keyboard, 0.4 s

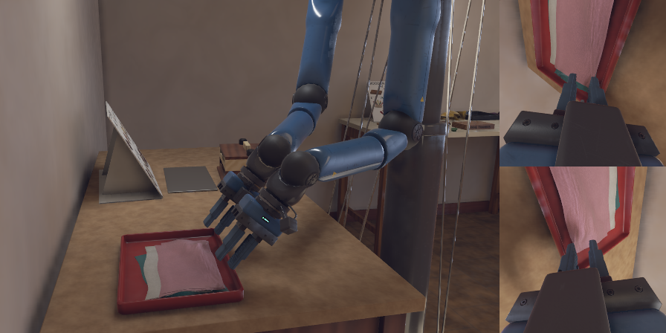R -80 399 1045, -63 77 -15, -74 -64 -18, 22. L -40 399 869, -63 76 -15, 75 65 17, 22. Base. Camera 460, 0 24 97, 100 -1 0

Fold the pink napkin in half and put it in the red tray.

R> d15 r22 w3 L> d16 r22 w4
